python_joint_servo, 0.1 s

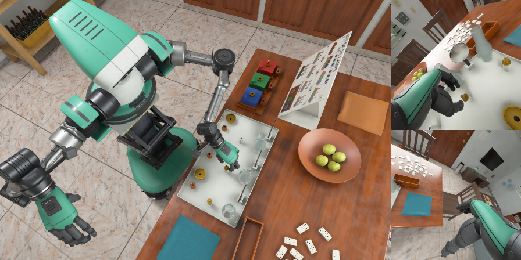R joints 105 82 -39 110 -99 115 -142, 397 -418 435, 0 0 -100, 94 -34 0, 96, tips 15 -12 123, 21 106 124, 4 106 125, -13 107 122, -28 104 102. L joints 93 32 -88 103 47 -79 76, 566 37 104, 0 0 -100, -100 -2 0, 32, tips 15 -24 124, 24 -70 125, 6 -71 125, -10 -40 66, -22 -39 60. Torso joints 183. Base. Camera 755 -260 1092, -36 31 -88, 78 62 -10
right.servo_j([1.839, 1.432, -0.677, 1.924, -1.724, 2.009, -2.474])
right.gripper.move(0.096)
right.move_thumb(0.015, -0.012, 0.123)
right.move_index(0.021, 0.106, 0.124)
right.move_middle(0.004, 0.106, 0.125)
right.move_ring(-0.013, 0.107, 0.122)
right.move_little(-0.028, 0.104, 0.102)
left.servo_j([1.625, 0.562, -1.530, 1.806, 0.821, -1.376, 1.323])
left.gripper.move(0.032)
left.move_thumb(0.015, -0.024, 0.124)
left.move_index(0.024, -0.070, 0.125)
left.move_middle(0.006, -0.071, 0.125)
left.move_ring(-0.010, -0.040, 0.066)
left.move_little(-0.022, -0.039, 0.060)
torso.move(0.183)
base.move(0.000, 0.000, 0.000)

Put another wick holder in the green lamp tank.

left.servo_j([1.598, 0.559, -1.547, 1.796, 0.790, -1.354, 1.323])
left.gripper.move(0.023)
left.move_thumb(0.015, -0.028, 0.124)
left.move_index(0.024, -0.066, 0.125)
left.move_middle(0.007, -0.066, 0.125)
left.move_little(-0.021, -0.039, 0.059)
